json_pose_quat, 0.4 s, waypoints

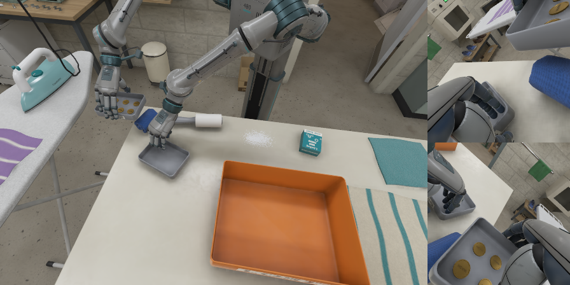R 707 -123 102, 1 0 -100, 82 57 1, 93, tips 16 -16 120, 22 107 117, 5 105 124, -11 108 118, -28 100 99. L 675 45 25, 0 0 -100, -100 -2 0, 31, tips 15 -25 122, 21 -70 123, 4 -70 123, -12 -70 119, -27 -72 108. Camera 876 474 629, -43 -38 -82, -69 73 2
{"right": {"position": [0.707, -0.123, 0.102], "rotation": [0.002, 0.464, 0.886, 0.004], "gripper": 0.093, "thumb": [0.016, -0.016, 0.120], "index": [0.022, 0.107, 0.117], "middle": [0.005, 0.105, 0.124], "ring": [-0.011, 0.108, 0.118], "little": [-0.028, 0.100, 0.099]}, "left": {"position": [0.675, 0.045, 0.025], "rotation": [0.000, -0.714, 0.700, 0.001], "gripper": 0.031, "thumb": [0.015, -0.025, 0.122], "index": [0.021, -0.070, 0.123], "middle": [0.004, -0.070, 0.123], "ring": [-0.012, -0.070, 0.119], "little": [-0.027, -0.072, 0.108]}}

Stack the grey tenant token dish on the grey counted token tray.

{"right": {"position": [0.707, -0.123, 0.103], "gripper": 0.092, "thumb": [0.010, 0.000, 0.122], "index": [0.022, 0.096, 0.120], "middle": [0.005, 0.093, 0.125], "ring": [-0.011, 0.098, 0.122]}, "left": {"position": [0.675, 0.045, 0.040], "index": [0.021, -0.070, 0.122], "ring": [-0.013, -0.071, 0.119], "little": [-0.028, -0.071, 0.108]}}
